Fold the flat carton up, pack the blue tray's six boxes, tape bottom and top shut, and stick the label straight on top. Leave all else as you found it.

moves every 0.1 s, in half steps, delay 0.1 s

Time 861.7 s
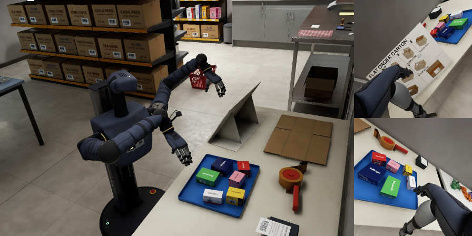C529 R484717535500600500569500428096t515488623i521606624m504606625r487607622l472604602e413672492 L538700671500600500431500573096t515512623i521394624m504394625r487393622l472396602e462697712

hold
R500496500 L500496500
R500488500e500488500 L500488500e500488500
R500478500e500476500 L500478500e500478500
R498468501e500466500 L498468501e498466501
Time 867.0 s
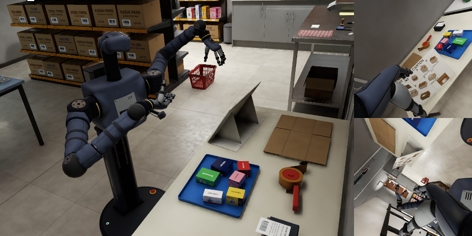C529 R476633550551442564519580557096t515488623i521606624m504606625r487607622l472604602e384671473 L538650671500600500431500573096t515512623i521394624m504394625r487393622l472396602e462646712

R494480330634534552500
R488514321634532552500
R481546324633530550500
R472576334628530547500
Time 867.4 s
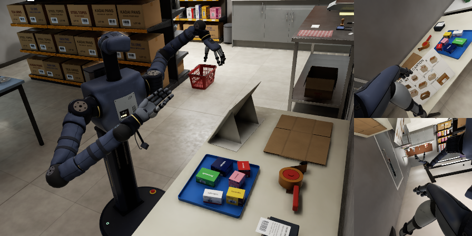C529 R476631510583446485521504598096t515488623i521606624m504606625r487607622l472604602e363685476 L537649671500600500431500573096t515512623i521394624m504394625r487393622l472396602e462646712

R461600350622530543500
R449616372617532541500
R441624396612534538500
R435626421602534535500
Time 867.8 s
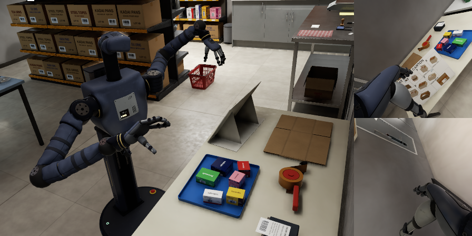C529 R465659476580519443554435554096t515488623i521606624m504606625r487607622l472604602e338689484 L537649671500600500431500573096t515512623i521394624m504394625r487393622l472396602e462646712

R431624444593534534500e437484527
R429618464584534533500e444478522
R429608479575534530500e452476520
R431594493565532527500e459474517
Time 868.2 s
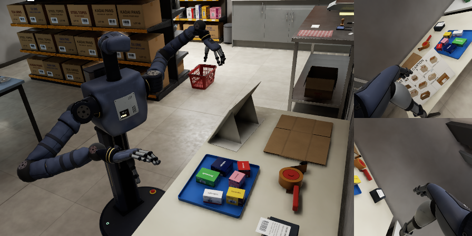C529 R449686468556570455576435494096t515488623i521606624m504606625r487607622l472604602e325684489 L537649671500600500431500573096t515512623i521394624m504394625r487393622l472396602e462646712

R437580502556528524500e469472513
R443564508544524522500e474474510
R453552511535522521500e481480505
R463540509527518516500e489484504
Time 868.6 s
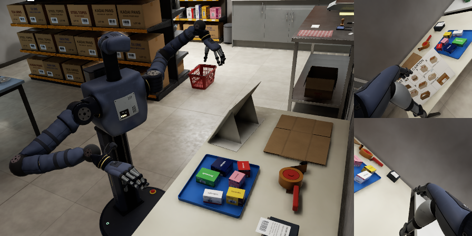C529 R436702469536590475581457459096t515488623i521606624m504606625r487607622l472604602e319679491 L537649671500600500431500573096t515512623i521394624m504394625r487393622l472396602e462646712

R473526508519512512500e491488503
R483514506511506507500
hold
hold
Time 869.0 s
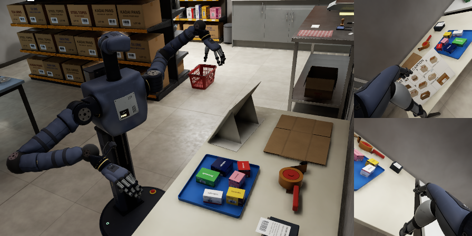C529 R432706471530594482580465451096t515488623i521606624m504606625r487607622l472604602e317677492 L537649671500600500431500573096t515512623i521394624m504394625r487393622l472396602e462646712

hold
hold
B496500504
B485500515
R498500501500500500500 B473499529
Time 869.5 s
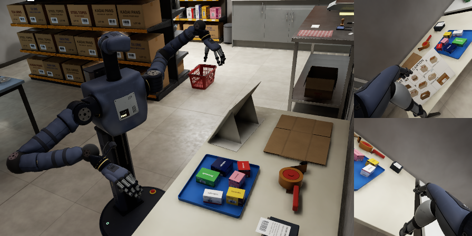C529 R433706472529594482581466452096t515488623i521606624m504606625r487607622l472604602e318677493 L537650672500600501431499572096t515512623i521394624m504394625r487393622l472396602e459646714

R496496508 B468499535
L491498512 B474499527
R500498500
R504506488 L510502486
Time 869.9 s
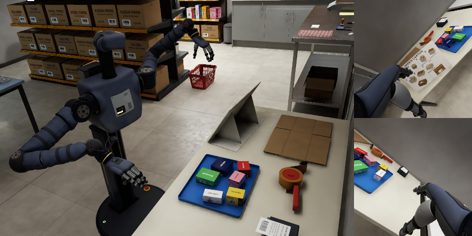C529 R434705485531594484584465459096t515488623i521606624m504606625r487607622l472604602e320677494 L520649695501600500424501566096t515512623i521394624m504394625r487393622l472396602e442646726

hold
hold
hold
hold
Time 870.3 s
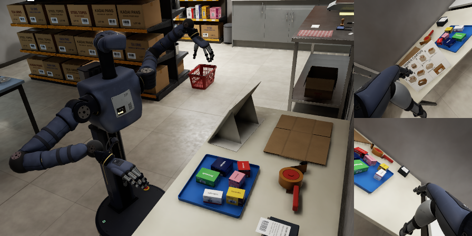C529 R435706483531594485584466458096t515488623i521606624m504606625r487607622l472604602e319677494 L522650691500600500425500566096t515512623i521394624m504394625r487393622l472396602e443646726

hold
hold
L538516465504498505500t500495501i500505501m500506500r500506500l500504502
L571534438507498508500t500489501i500512501m500512500r500512500l500509505
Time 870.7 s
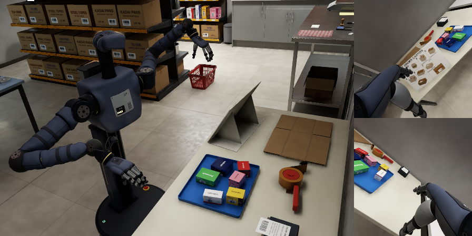C529 R435706483531594485584466458096t515488623i521606624m504606625r487607622l472604602e319677494 L523650691500600501425499566096t515512623i521395624m504394625r487393622l472396602e446645725

L590542425508498510500t500487501i500514501m500512500r500512500l500507504
L592542424507496508500t500487500i500511500m500512500r500512500l500506503
L589540423507496508500t500488500i500511500m500512500r500512500l501510503
L585540424507496508500t500488500i500511500m500512500r500512500l501511502
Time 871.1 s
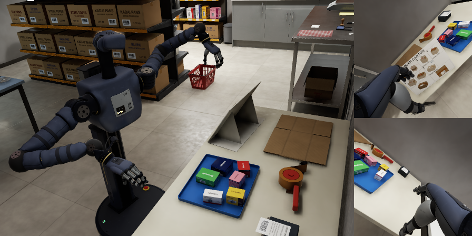C529 R435706483531594485584466459096t515488623i521606624m504606625r487607622l472604602e319677494 L542659676492599506424490564070t515496624i521411626m504410625r488410622l472406607e467642720

L588540426507496508500t500488500i500511500m500512500r500512500l500512501
L590540425506498506500t500497500i500501500m500501500r500505500
L589542423507498508500t501485498i500507499m500503499r500505500l500506500
L588540426507496508500t500497500i500504500m500504500l500504500
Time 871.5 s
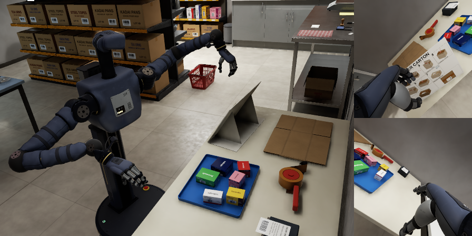C529 R435706483531594485584465459096t515488623i521606624m504606625r487607622l472604602e319677494 L560667660485598511423481562049t515485624i521421626m504420625r488422622l472420609e493650706

L588540426507496508500t500499500e610576381
L587538424509496507500t500497500i500503500m500501500e592548373
L587538422509498507500t500501500i500501500m500501500e576520370
L580536428508498505500i500499500
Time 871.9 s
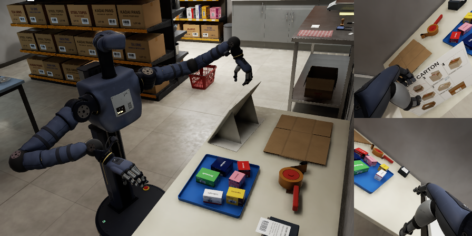C529 R435706483531594485584466459096t515488623i521606624m504606625r487607622l472604602e319677494 L577675646478596515423474558039t515479624i521426626m504425625r488425622l472423609e510661687

L550520456507498502500
L516504486i500499500
hold
hold
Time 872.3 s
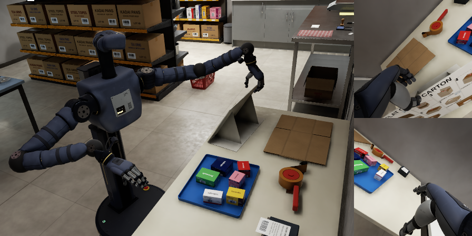C529 R435706483531594485584466458096t515488623i521606624m504606625r487607622l472604602e319677494 L588680636475595519424468556040t515480624i521426626m504425625r488425622l472423609e518661670

hold
hold
L504500499
hold
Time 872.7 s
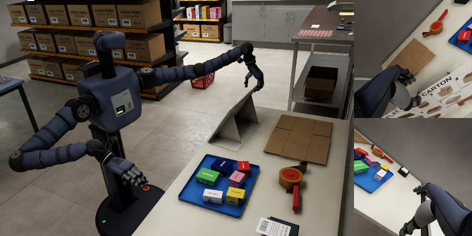C529 R435706483531594485584466458096t515488623i521606624m504606625r487607622l472604602e319677494 L588680636475595519423469556040t515480624i521426626m504425625r488425622l472423609e518661670

hold
L500500500
hold
hold
L491522505
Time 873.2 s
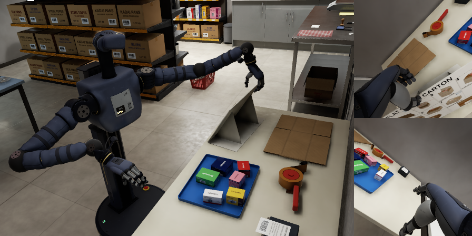C529 R435706483531594485584466459096t515488623i521606624m504606625r487607622l472604602e319677494 L588680636475595519423469556040t515480624i521426626m504425625r488425622l472423609e518661670

L483544512
L481552518498500501500
L480552516
L479550514
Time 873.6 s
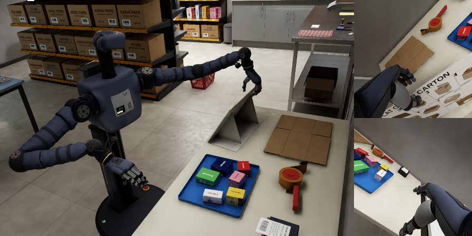C529 R435706483531594485584466459096t515488623i521606624m504606625r487607622l472604602e319677494 L585689639475595519423469557040t515480624i521426626m504425625r488425622l472423609e515665676

L481546511
L488528509
L495510504
hold
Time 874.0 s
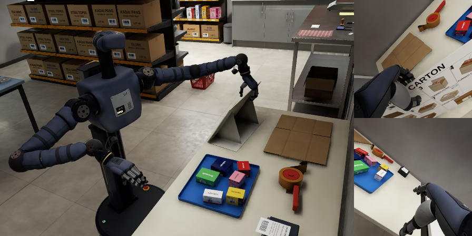C529 R435706483531594485584466459096t515488623i521606624m504606625r487607622l472604602e319677494 L582697641475595518423469557040t515480624i521426626m504425625r488425622l472423609e511668684

hold
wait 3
L499500503
hold
hold
